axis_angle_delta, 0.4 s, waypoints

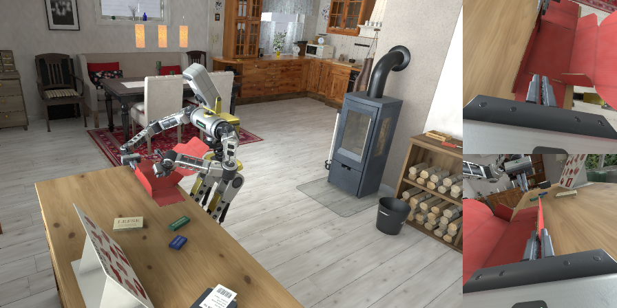R 489 -103 887, 2 99 -14, 100 -2 0, 7. L 449 159 949, 3 -65 -76, -100 -4 0, 6. Base. Camera 1054 1671 1795, -53 -75 -40, -83 55 6

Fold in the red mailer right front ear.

right position: 0.0 0.0 0.0; rotation: -0.03 -0.53 -0.85 0.1; gripper: 0.0
left position: 4.7 5.3 -3.0; rotation: -0.99 -0.04 0.11 24.8; gripper: 0.0
base: 0.0 0.0 0.0
